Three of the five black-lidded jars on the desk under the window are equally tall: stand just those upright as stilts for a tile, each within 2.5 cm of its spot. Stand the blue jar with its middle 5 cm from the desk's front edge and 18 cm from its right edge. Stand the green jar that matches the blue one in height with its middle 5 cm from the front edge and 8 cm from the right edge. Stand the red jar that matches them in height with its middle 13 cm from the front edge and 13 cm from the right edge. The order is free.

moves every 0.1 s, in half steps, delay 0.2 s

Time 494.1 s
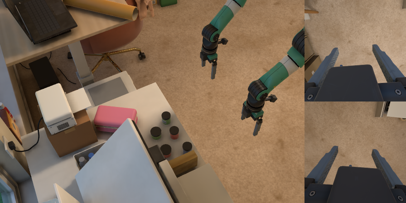C553 R537835540500600500458500591080e572731566 L574835460500600500458500591080e613731478

hold
R484496514497502505500
R459490538495506515500
R437480561491508527500
R427470576489510532500
R431458582489510537500
R437446583488512539500
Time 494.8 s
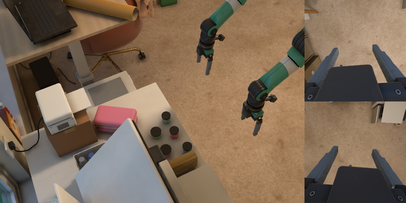C553 R531834545492600497461500592080e575732570 L574835460500600500458500591080e613731478

R450436580488512539500
R460428576488512539500
R472424566491512538500
R481422553491512536500
R489440537494508526500
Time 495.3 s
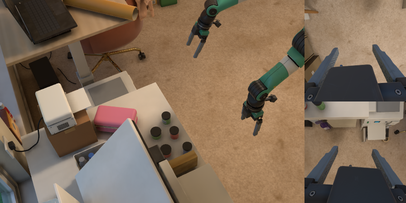C553 R517820564462592488469500595080e591732575 L574835460500600500458500591080e613731478

R493466519
R496488507499502506500
hold
hold
hold
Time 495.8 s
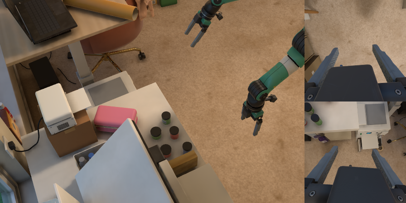C553 R515810570449585486474500597080e601730572 L574835460500600500458500591080e613731478

B503502505
B512506518
B524512535
B535517550
B542521560
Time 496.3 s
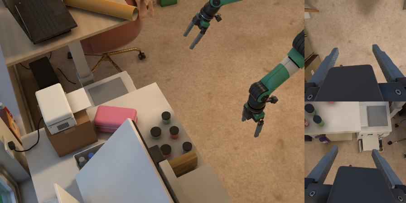C553 R513810567449585485472500596080e599730571 L575835458500600500456500590080e613731477

B545524566
B545524566
B541522561
B534518550
B524512536
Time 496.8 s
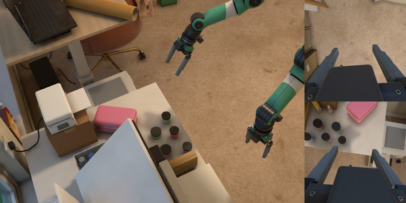C553 R491810521454585474450500586080e576730548 L577835429500600500435500576080e611731460

B512506519
hold
hold
hold
hold
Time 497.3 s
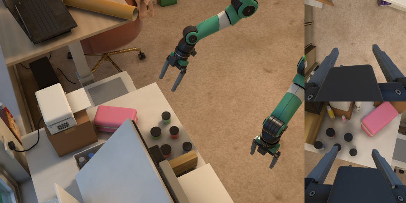C553 R487810503457585470442500582080e566730535 L581835420500600500429500570080e611731451

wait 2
R500506500e500506500 L500506500e500506500
R500516500e500516500 L500516500e500516500
R500530500e500530500 L500530500e500530500
R500540500e500542500 L500542500e500542500
R500552500e499548499 L500552500e497548497
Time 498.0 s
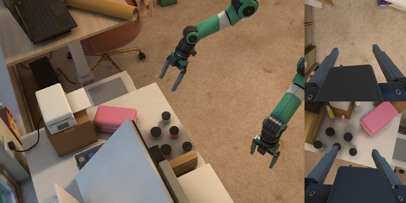C553 R487811503456585469442500582080e567731535 L580836420500600500429500570080e611732451

R500562500e496552498 L500562500e490548490
R500562500e496552498 L500560500e490548490
R500556500e497550500 L499554499e494548494
R500546500e500548500 L500548500e501550501
R500546500e501548501 L500548500e501550501
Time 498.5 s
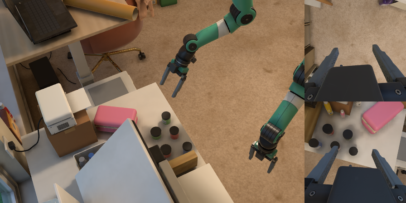C553 R487822503457585469442500582080e566742535 L580847420500600500429500570080e610742450

R500548500e500550500 L500550500e501550501
R500552500e500550500 L500550500e500550500
R500548500e500550500 L500548500e501550501
R500548500e500550500 L500548500e500550500
R500550500e500550500 L500550500e500550500
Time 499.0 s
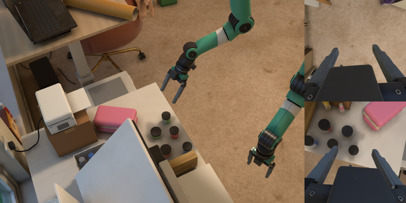C553 R487833503456585469442500582080e566753535 L580859420500600500429500570080e610753450

R500552500e500550500 L500552500e500550500
R500550500e500550500 L500550500e501550501
R500548500e500550500 L500548500e501550501
R500548500e500550500 L500548500e501550501
R500550500e500550500 L500550500e500550500
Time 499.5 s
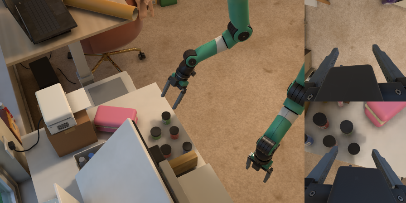C553 R487846503456585469442500582080e566765535 L580871420500600500429500570080e610765450

R500548500e500550500 L500550500e501550501
R500548500e500550500 L500548500e501550501
R500544500e503548500 L500544500e506550506
R500536500e506546500 L500536500e511550512
R500522500e504532502 L500524500e508536509
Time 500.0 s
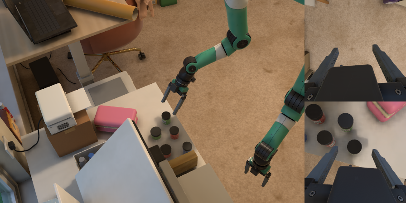C553 R487856503456585469442500582080e566776535 L580881420500600500429500570080e610776450

hold
R500504500
hold
hold
L500500500
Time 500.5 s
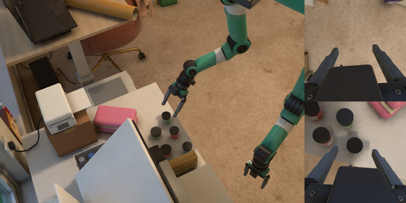C553 R487862503456585469442500582080e567782535 L580887420500600500429500570080e611783451

hold
R499504499
R496512496
R490528490
R478554480
R468568475
R471558478
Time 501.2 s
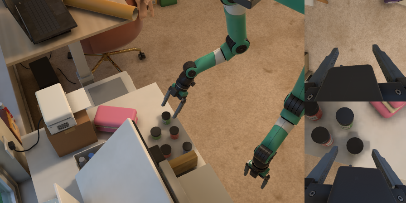C553 R486864503456585469442500582080e565782535 L580887420500600500429500570080e611783451

R482536487
R493516496
hold
R500502500
R500502500500500500460
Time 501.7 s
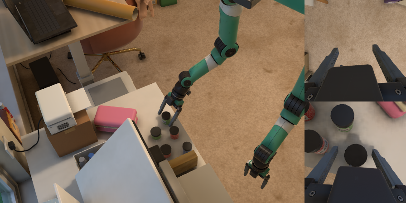C553 R481875498456585469442500582080e553784532 L580887420500600500429500570080e611783451

R500500500500500500460
R500500500500500500460
R500500500500500500460
R500500500500500500460
R500500500500500500490
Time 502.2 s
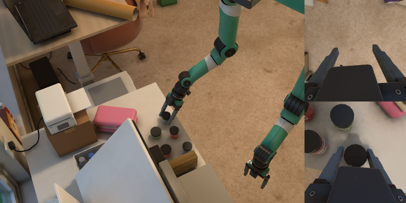C553 R481875498456585469442500582047e553784532 L580887420500600500429500570080e611783451

R500498500500500500490
R500488500500500500490
R500476500
R500462500
R500458500
R500470500
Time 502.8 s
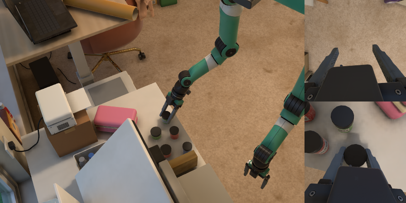C553 R481873499456585469442500582045e554784532 L580887420500600500429500570080e611783451

hold
hold
hold
R490492524500508500500
R479486550500518500500
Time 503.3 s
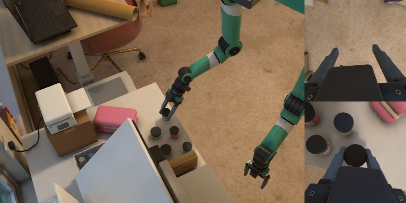C553 R481867498456585469442500582045e558784533 L580887420500600500429500570080e611783451

R465486583500530500500
R458494601501536499500
R453498613501540499500
R452500618501542499500
R453502619501542499500
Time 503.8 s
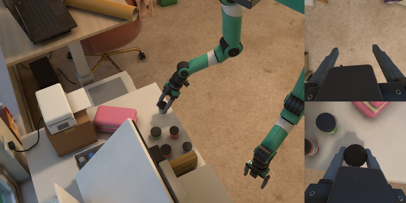C553 R477866508453585474452501588045e558784532 L580887420500600500429500570080e611783451

R455508615503542500500
R461522598503536500500
R471534574503526500500
R483542543501516499500
R494540520
